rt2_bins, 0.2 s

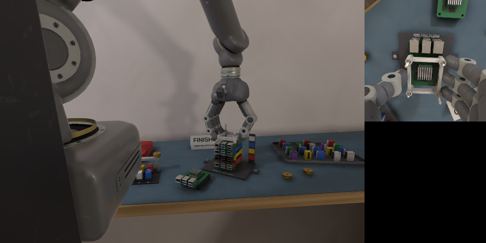R 443 -314 121, 0 0 -100, 51 86 0, 55, tips 0 -41 176, 30 40 178, 0 38 177, -30 39 178. Base. Camera -194 -197 310, 97 5 -23, 5 -100 -4

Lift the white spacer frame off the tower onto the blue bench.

0 128 128 141 128 128 128 188 128 129 128 128 127 128 128 127 128 128 127 128 128 128 128
